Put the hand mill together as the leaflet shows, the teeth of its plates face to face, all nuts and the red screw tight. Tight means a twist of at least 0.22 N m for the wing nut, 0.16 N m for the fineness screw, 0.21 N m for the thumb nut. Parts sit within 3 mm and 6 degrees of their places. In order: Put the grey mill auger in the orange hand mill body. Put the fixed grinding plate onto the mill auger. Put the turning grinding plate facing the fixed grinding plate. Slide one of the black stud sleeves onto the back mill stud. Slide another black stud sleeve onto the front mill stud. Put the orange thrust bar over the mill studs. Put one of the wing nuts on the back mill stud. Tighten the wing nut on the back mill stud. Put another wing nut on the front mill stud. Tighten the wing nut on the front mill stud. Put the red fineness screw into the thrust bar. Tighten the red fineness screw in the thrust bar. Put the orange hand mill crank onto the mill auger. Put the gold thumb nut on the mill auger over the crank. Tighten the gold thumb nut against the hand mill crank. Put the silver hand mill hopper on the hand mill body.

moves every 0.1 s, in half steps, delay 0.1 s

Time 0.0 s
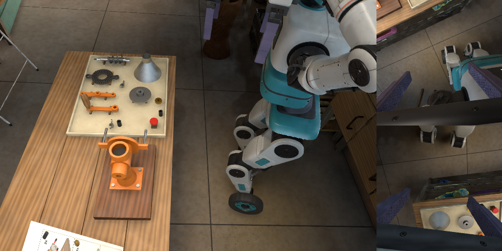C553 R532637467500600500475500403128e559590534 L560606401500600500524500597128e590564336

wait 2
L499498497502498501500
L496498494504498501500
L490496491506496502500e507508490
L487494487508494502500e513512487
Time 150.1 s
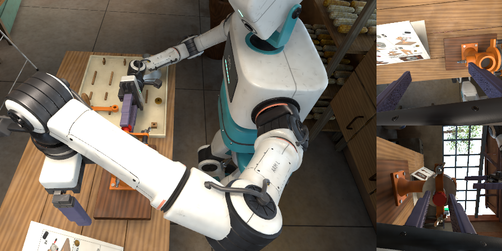C553 R467665366502500400483401499040e518675487 L462630304500600500493500600128e528585277

hold
hold
hold
R500502500501500492500
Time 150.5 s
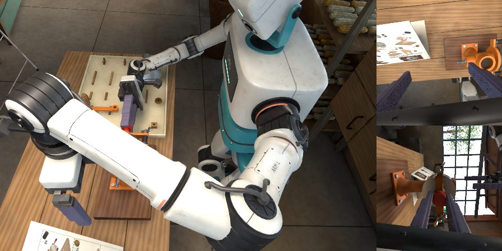C553 R467664366501500400483401500028e518675487 L462630304500600500493500600128e528585277

R500502500500500454500
R500502500500500414500e484476518
R500502500502500396500
R500502500503500392500
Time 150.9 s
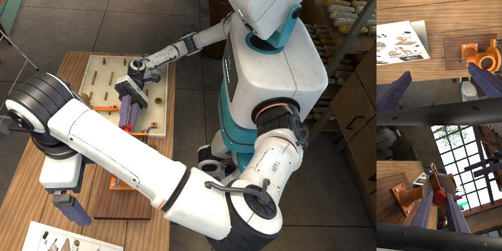C553 R467664366502500400443418499028e516672489 L462630304500600500493500600128e528585277

R500502500501500391500
R500502500501500393500
R500502500503500394500
R500502500503500392500
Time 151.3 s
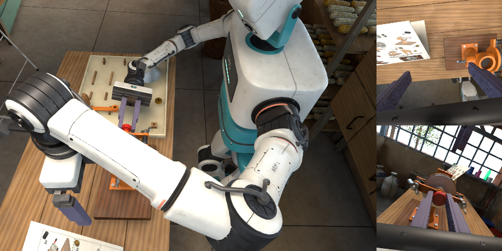C553 R467664366502500400401485498028e513667492 L462630304500600500493500600128e528585277

R500502500503500392500
R500502500503500394500e479462512
R500502500503500394500
R502502501503498394500
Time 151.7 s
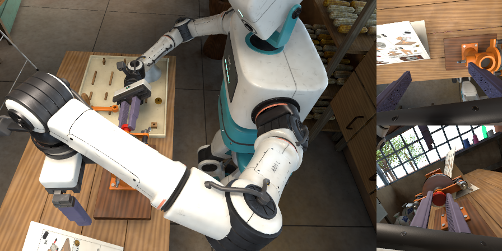C553 R467664366502500400422562498028e509660495 L462630304500600500493500600128e528585277

R502502501503498394500
R502500501503500394500
R502500501503498394500
R502500501503498394500
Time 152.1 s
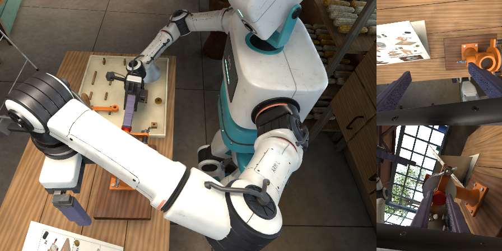C553 R467664366502500400492600500028e505653496 L462630304500600500493500600128e528585277

R502500501503500394500
R502500501503500394500
R500500500503498394500
R500500500502500402500e484464497
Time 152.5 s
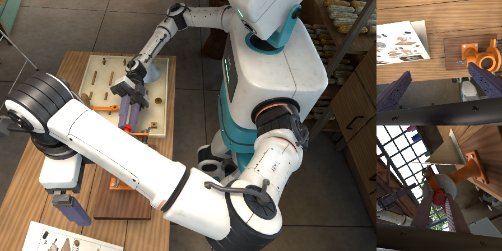C553 R467664366502500400567574501028e502646496 L462630304500600500493500600128e528585277

R500500500501500439500
hold
R500500500501500498500
hold
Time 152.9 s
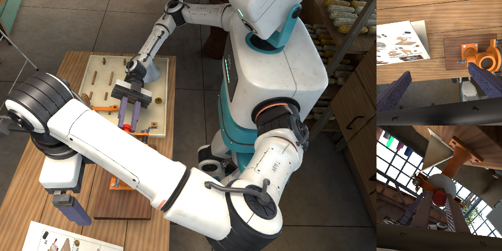C553 R467665366502500400589545502028e500642496 L462630304500600500493500600128e528585277

R500500500500500494500
R500500500502500454500
R500500500502500415500
R500500500502500398500
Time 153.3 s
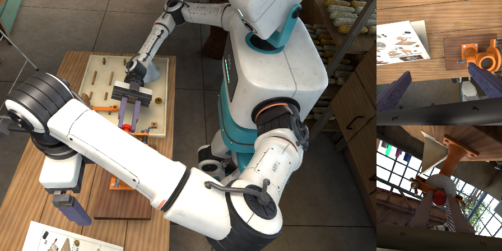C553 R467665366502500400598522502028e500640496 L462630304500600500493500600128e528585276

R500500500503500394500
R500500500503500394500
R500500500503500394500
R500500500503500394500
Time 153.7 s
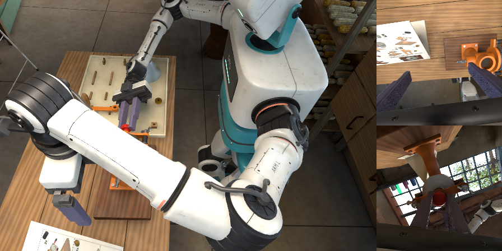C553 R467665366502500400583445501028e497634495 L462630304500600500493500600128e528585276

R500500500503500394500e486464485
R500500500503500394500
R500500500503500394500
R500500500502500396500
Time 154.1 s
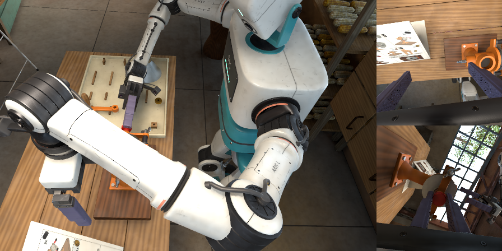C553 R467664366501500400517401500028e494627492 L462630304500600500493500600128e528584276

R500500500502500396500e486468477
R500502500501500393500
R500502500503500400500
R500502500501500437500
